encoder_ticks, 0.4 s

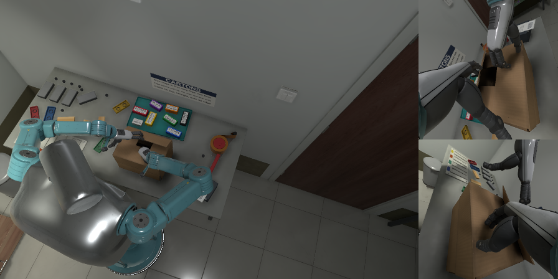R joints 75 26 -119 103 32 -31 50, 361 -14 209, 0 -1 -100, 48 88 0, 45, tips 15 18 125, 21 77 125, 4 78 125. L joints 39 42 -67 114 39 -60 23, 382 113 248, -5 5 -100, -72 69 7, 96, tips 15 37 106, 24 -133 105, 4 -131 108. Torso joints 524. Base. Camera -52 -441 1758, 40 11 -91, 43 -90 8
2897,2340,698,3224,2413,1697,2622,45,15,18,125,21,77,125,4,78,125,2496,2532,1289,3346,2495,1364,2307,96,15,37,106,24,-133,105,4,-131,108,524,0,0,2048

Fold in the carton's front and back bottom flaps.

2887,2340,697,3217,2405,1702,2622,47,14,16,125,21,77,125,5,79,126,2449,2506,1258,3286,2444,1398,2303,96,15,36,106,23,-122,112,5,-130,108,523,0,0,2048
